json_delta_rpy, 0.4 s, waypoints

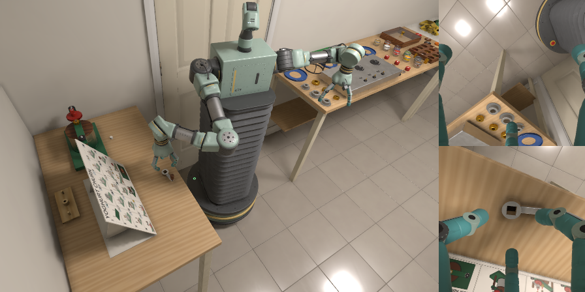R 259 -454 83, -1 0 -100, 100 4 -1, 63, tips 0 -40 146, 34 20 147, -34 20 147. L 241 442 286, 1 0 -100, 0 -100 0, 142, tips 0 82 147, 71 -41 147, -71 -41 147. Base. Camera 1095 -564 1113, -62 28 -73, 34 94 7

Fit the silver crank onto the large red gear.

{"right": {"position": {"x": -0.2, "y": -1.2, "z": -62.3}, "rotation": {"roll": -0.1, "pitch": -0.1, "yaw": 0.1}, "grip": 0.36, "thumb": {"thumb_x": 0.0, "thumb_y": 6.2, "thumb_z": 0.0}, "index": {"index_x": -6.2, "index_y": -4.1, "index_z": 0.0}, "middle": {"middle_x": 6.2, "middle_y": -3.1, "middle_z": 0.0}}, "left": {"position": {"x": 0.0, "y": -0.3, "z": 0.1}}}
